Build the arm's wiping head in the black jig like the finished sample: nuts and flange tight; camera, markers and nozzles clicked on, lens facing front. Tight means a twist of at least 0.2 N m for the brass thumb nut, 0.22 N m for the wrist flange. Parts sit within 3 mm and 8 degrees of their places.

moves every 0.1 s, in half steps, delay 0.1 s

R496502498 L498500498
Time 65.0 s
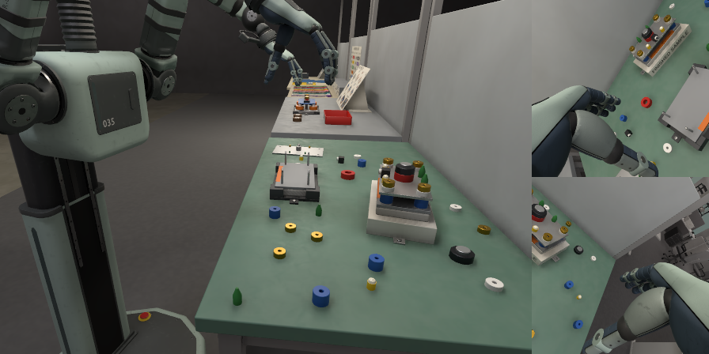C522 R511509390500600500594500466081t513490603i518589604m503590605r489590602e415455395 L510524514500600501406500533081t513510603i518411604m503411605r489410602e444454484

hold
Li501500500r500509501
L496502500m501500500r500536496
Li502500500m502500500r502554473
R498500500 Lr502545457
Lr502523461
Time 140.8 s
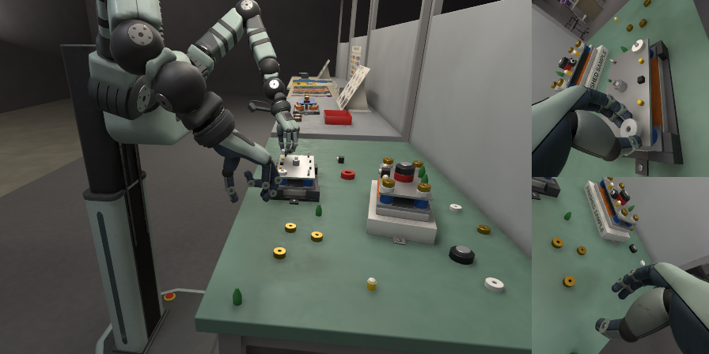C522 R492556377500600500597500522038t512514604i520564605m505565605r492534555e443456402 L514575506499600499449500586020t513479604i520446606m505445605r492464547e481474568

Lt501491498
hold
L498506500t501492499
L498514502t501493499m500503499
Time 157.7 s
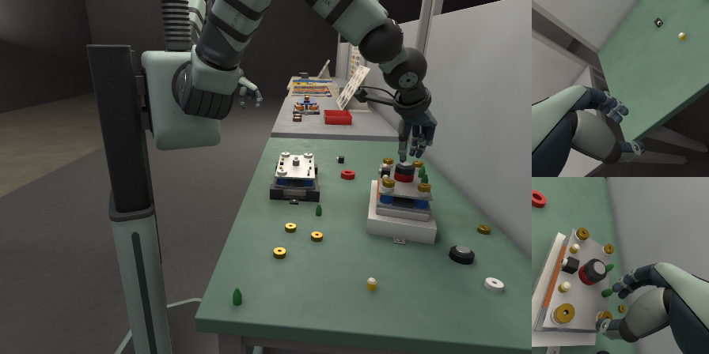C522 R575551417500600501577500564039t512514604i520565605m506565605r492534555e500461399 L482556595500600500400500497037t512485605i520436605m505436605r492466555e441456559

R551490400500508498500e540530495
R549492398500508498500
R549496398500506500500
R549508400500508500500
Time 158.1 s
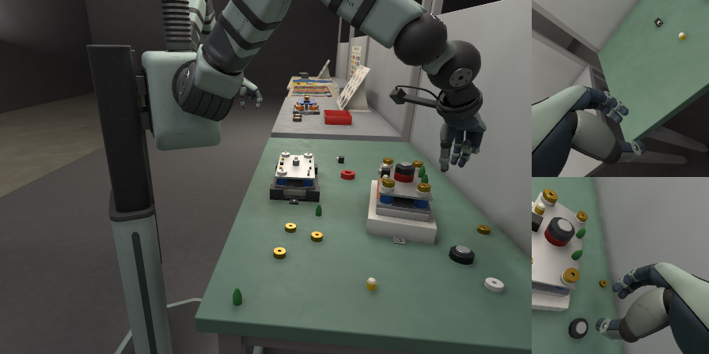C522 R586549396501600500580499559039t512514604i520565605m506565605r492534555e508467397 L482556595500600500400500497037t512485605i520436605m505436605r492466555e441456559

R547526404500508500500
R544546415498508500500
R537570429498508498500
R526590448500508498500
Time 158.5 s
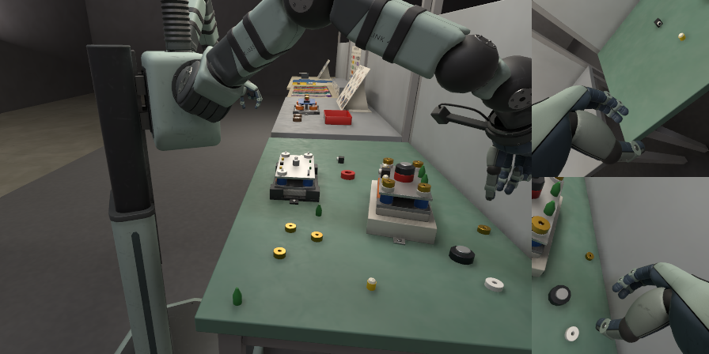C522 R596555376500600500583500555039t512514604i520565605m506565605r492534555e515482386 L482556595500600500400500497037t512485605i520436605m505436605r492466555e441456559

R514604469500508498500
R505606484500508498500
R502600496500508498500
R498584500500506498500
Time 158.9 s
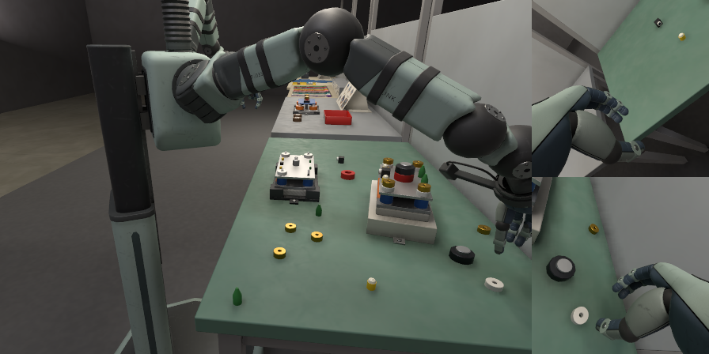C522 R599577370500600500587500550039t512514604i520565605m506565605r492534555e521498381 L482556595500600500400500497037t512485605i520436605m505436605r492466555e441456559

R498560502498506498500
R498536502500506500500
R496516502500504500500
hold
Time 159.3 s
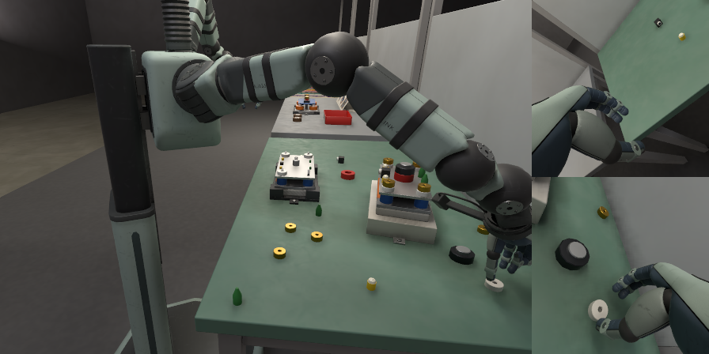C522 R599588370500600500589500546039t512514604i520565605m506565605r492534555e523506381 L482556595500600500400500497037t512485605i520436605m505436605r492466555e441456559

hold
hold
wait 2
R498500504
hold
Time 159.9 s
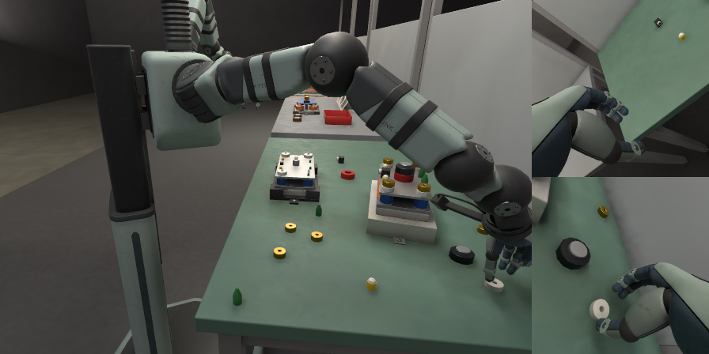C522 R599588370500600500589500546039t512514604i520565605m506565605r492534555e523506381 L482556595500600500400500497037t512485605i520436605m505436605r492466555e441456559

hold
hold
R496506498
R496514498
R496520498
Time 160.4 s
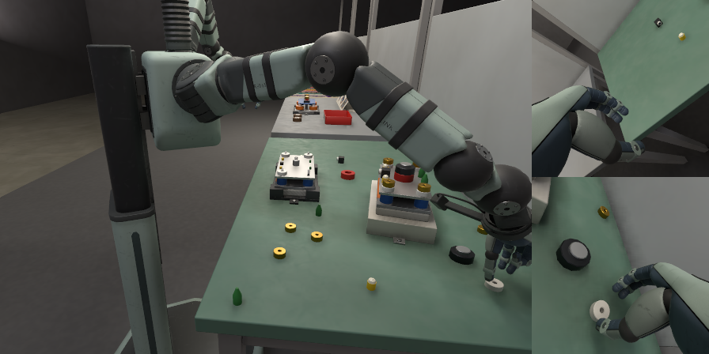C522 R599588370500600500589500546039t512514604i520565605m506565605r492534555e523506381 L482556595500600500400500497037t512485605i520436605m505436605r492466555e441456559

R496520498t500502500i500498500m500498500
R496518500t500505500i500495500m500494500
R496512502t500509500i500492500m500491500
R498506502t500504500i500495500m500495500
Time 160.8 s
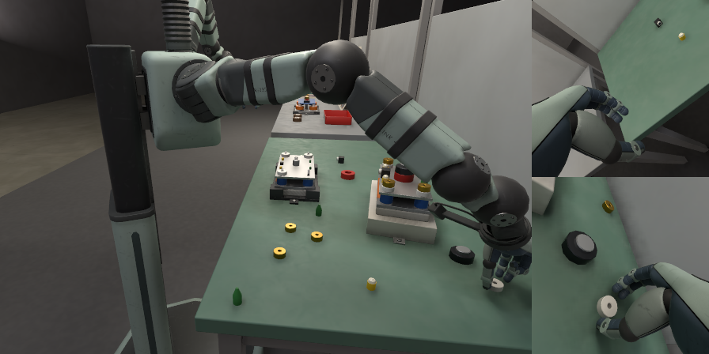C522 R598592370500600500589500546035t512516604i520563605m506564605r492534555e524509381 L482556595500600500400500497037t512485605i520436605m505436605r492466555e441456559

Rt500504500i500495500m500495500
R498500500t500503500i500496500m500496500
hold
Ri500499499m500498499
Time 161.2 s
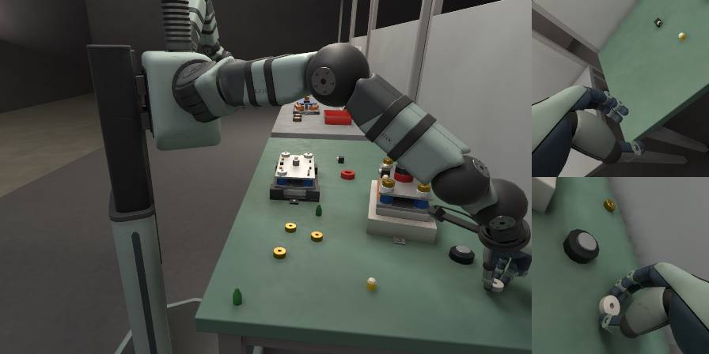C522 R599593370500600500589500546023t512521604i520557605m506557606r492534555e524509381 L482556595500600500400500497037t512485605i520436605m505436605r492466555e441456559

Rt501507498i500498499m499497498r500500498
R496494502t501510497i500497499m499496498
R494466502500494500500r500500497
R490432507500486500500t501510498i499495499m500494499
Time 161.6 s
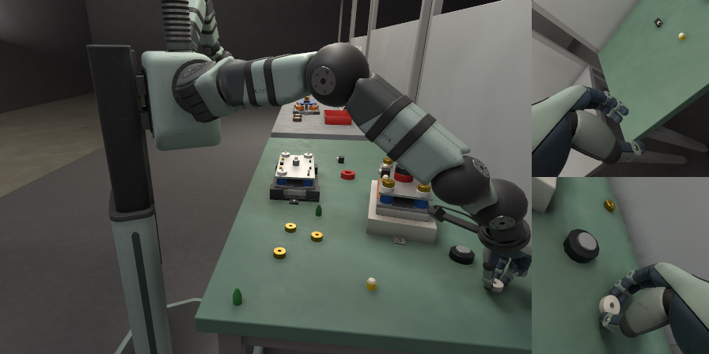C522 R598593370500600500589500546021t513522604i520556605m505556605r492534554e524509381 L482556595500600500400500497037t512485605i520436605m505436605r492466555e441456559

R473414520500478500500t500509498r500500498
R454414531500472500500i499494498m500494498r500500498e470418504
R435428545500470500500i499494499r500500498e465412511
R422448554500470500500r500500498
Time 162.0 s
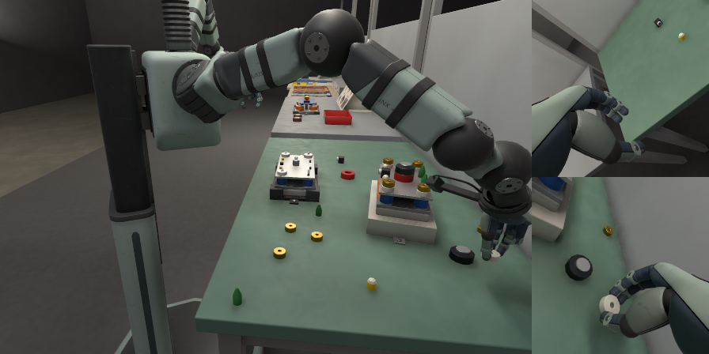C522 R594578373501600500581500558020t512523604i520556605m505555606r492534551e520496381 L482556595500600500400500497037t512485605i520436605m505436605r492466555e441456559

R414468560500470500500t501510497r500500498
R410480562500470502500r500501498
R410490564500470502500
R411496568500470502500
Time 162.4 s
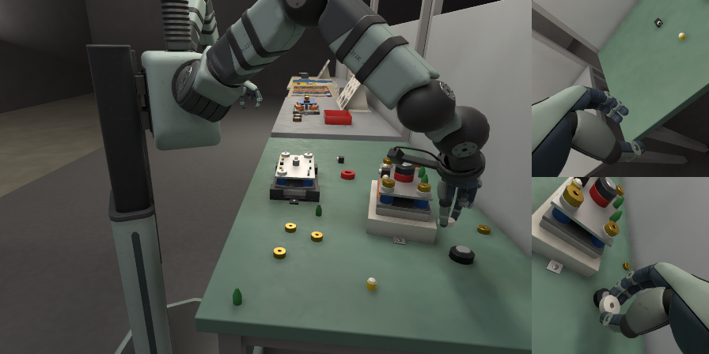C522 R577569385501600500567500574020t512523604i520555605m505555605r492534549e513480386 L482556595500600500400500497037t512485605i520436605m505436605r492466555e441456559

R413498572500470500500
R417498576500470500500r500501499
R423498580500470502500
R428496583502470502500
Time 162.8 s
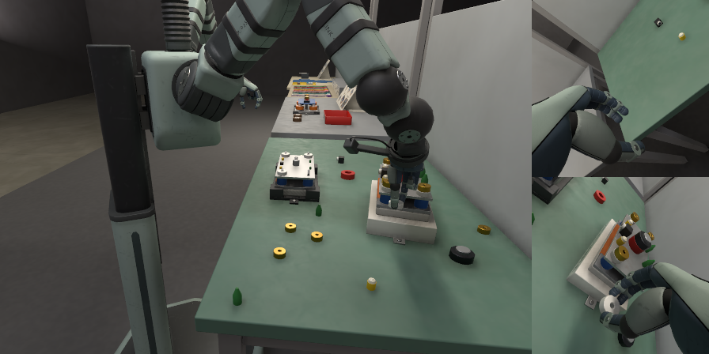C522 R560568400501600500550500587020t512522604i520555605m505555605r492535548e510470396 L482556595500600500400500497037t512485605i520436605m505436605r492466555e441456559

R432496587502470502500
R436498591500470500500
R442498594500470500500
R449498598500470502500
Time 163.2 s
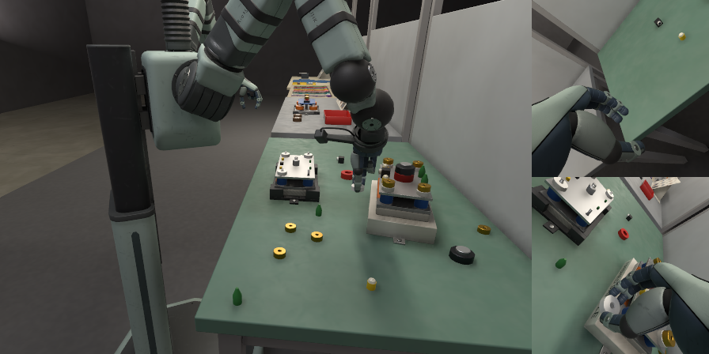C522 R546567418501600500530500595020t512522604i520555605m505555605r492536547e509464407 L482556595500600500400500497037t512485605i520436605m505436605r492466555e441456559

R453498600500472502500
R455498599500472500500
R457500599502470500500
R459500599502470500500
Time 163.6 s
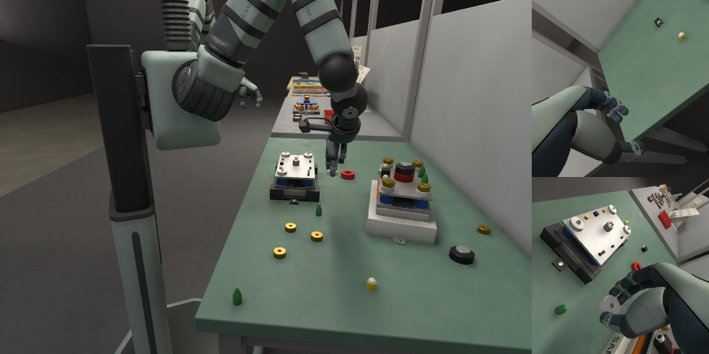C522 R537566439501600500509500600020t512522604i520555605m505555605r492536547e508460420 L482556595500600500400500497037t512485605i520436605m505436605r492466555e441456559

R462504593502470502500t500510498r500501499
R466508581500470500500
R476514558500470500500
R484518535502474500500
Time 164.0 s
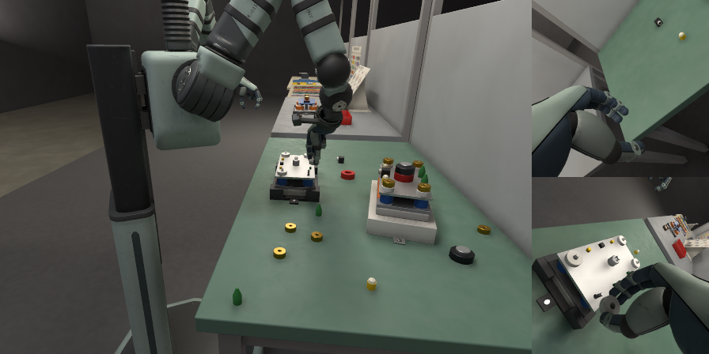C522 R529567459500600500487500599020t512522604i520555605m505555605r492536547e508460433 L482556595500600500400500497037t512485605i520436605m505436605r492466555e441456559

R493514513502484500500
hold
hold
R498500498
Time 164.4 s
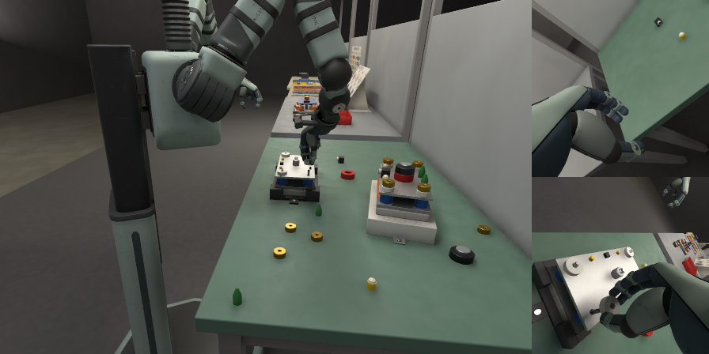C522 R528569464500600500475500597020t512522604i520555605m505555605r492537547e510462437 L482556595500600500400500497037t512485605i520436605m505436605r492466555e441456559

R498502498
R498510498
R500518496
R500518496
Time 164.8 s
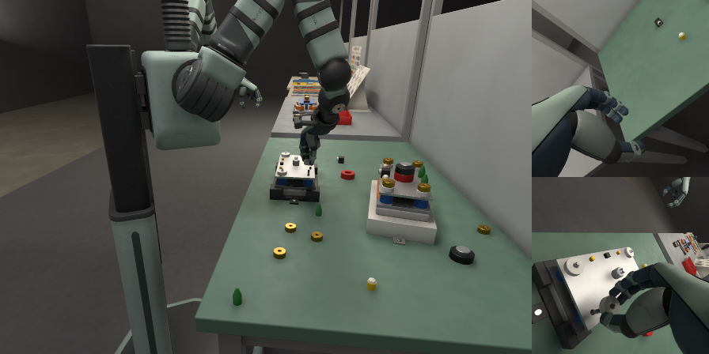C522 R527570464500600500475500597020t512522604i520555605m505555605r492537546e510462437 L482556595500600500400500497037t512485605i520436605m505436605r492466555e441456559

R500516496
R498516496
R498518498
R498514498
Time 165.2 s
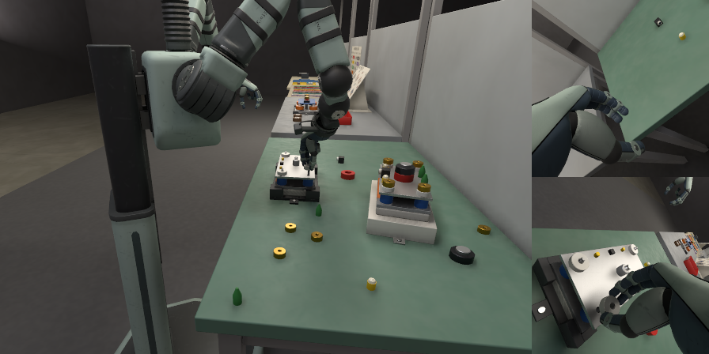C522 R528573464500600500475500597020t512522604i520555605m505555605r492537546e513464437 L482556595500600500400500497037t512485605i520436605m505436605r492466555e441456559

Rm501496498
hold
hold
hold
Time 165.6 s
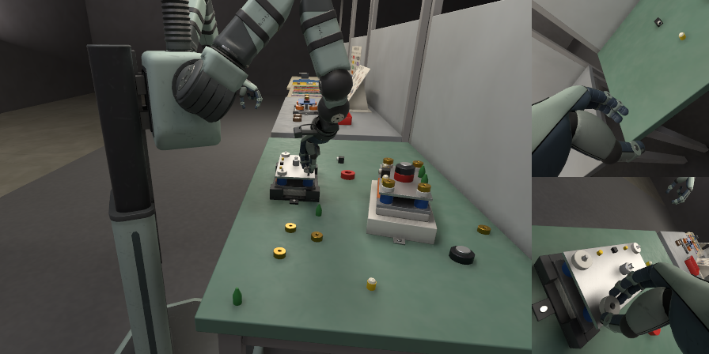C522 R527575464500600500475500597020t512522604i520555605m506555605r492537546e515465437 L482556595500600500400500497037t512485605i520436605m505436605r492466555e441456559

hold
R500502496
hold
hold
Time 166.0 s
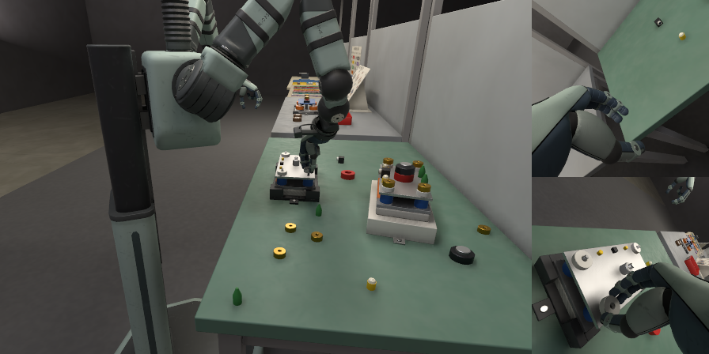C522 R528574463500600500475500597020t512522604i520555605m506556605r492537546e515465437 L482556595500600500400500497037t512485605i520436605m505436605r492466555e441456559

hold
R498512498
R498518498t501508498i499496498m500497499
R498516496t500503500i500499500m500499500
R500510496t500499500i500501500m500501500
